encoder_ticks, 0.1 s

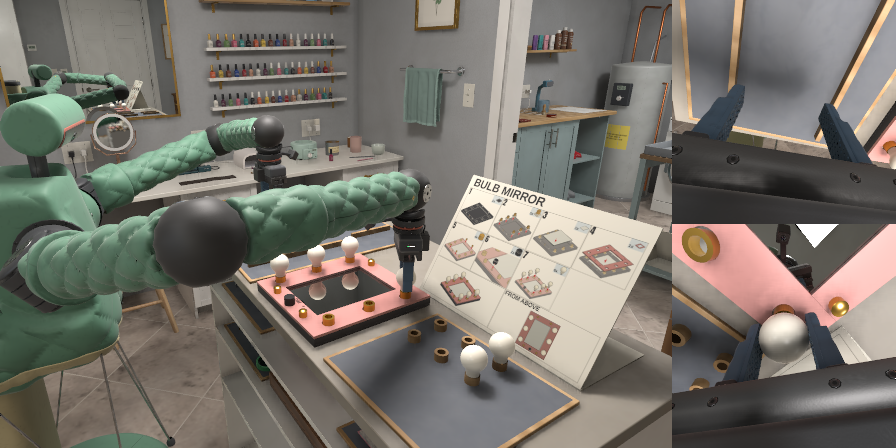R joints -51 124 52 96 110 -83 -126, 792 -440 65, 0 0 -100, 38 93 0, 43. L joints 103 32 -80 116 -73 100 -83, 610 8 133, 0 0 -100, 18 -98 0, 78. Torso joints 489. Base. Camera 308 -1269 552, 34 87 -35, 93 -37 -2
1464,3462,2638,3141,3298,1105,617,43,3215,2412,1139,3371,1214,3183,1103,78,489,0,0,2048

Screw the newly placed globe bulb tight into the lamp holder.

1485,3472,2605,3141,3313,1121,918,38,3215,2412,1139,3371,1214,3183,1103,78,489,0,0,2048
